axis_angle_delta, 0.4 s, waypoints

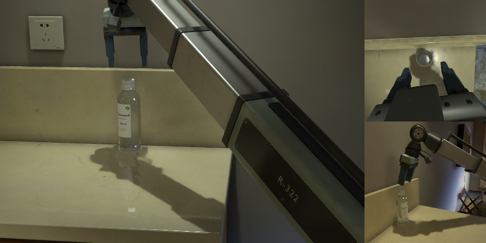R 546 -673 228, 3 -32 -95, -99 -14 2, 66. Camera 255 667 442, 12 -96 -26, -99 -12 0

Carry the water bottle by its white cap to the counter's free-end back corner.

position: 0.5 -0.3 -0.3; rotation: -0.16 -0.17 -0.97 8.0
